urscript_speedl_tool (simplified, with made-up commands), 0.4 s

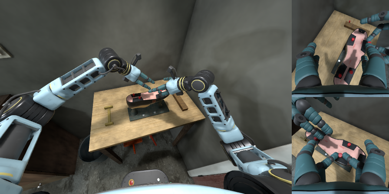R 77 369 391, -57 63 52, 67 0 74, 112, tips 19 -67 131, 19 66 131, -19 12 130, -19 -13 130. L -19 343 433, 50 75 44, 67 -1 -74, 112, tips 19 66 131, 19 -66 131, -19 -66 131, -19 65 131. Base. Head -5 49. Camera 598, 0 75 66, 100 0 0

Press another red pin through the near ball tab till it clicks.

right: speedl(in_tool([-0.019, -0.001, 0.018, 0.00, 0.00, 0.00]), a=5)
right: rq_move(1)
right: set_thumb([0.000, 0.000, 0.000])
right: set_index([0.000, 0.000, 0.000])
right: set_middle([0.000, 0.000, 0.000])
right: set_ring([0.000, 0.000, 0.000])
left: speedl(in_tool([0.048, 0.062, 0.067, 0.00, 0.00, 0.00]), a=5)
left: rq_move(0)
left: set_thumb([0.000, 0.000, 0.000])
left: set_index([0.000, 0.000, 0.000])
left: set_middle([0.000, 0.000, 0.000])
left: set_ring([0.000, 0.000, 0.000])
set_base([0.000, 0.000, 0.000])
set_head([0.00, 0.00])
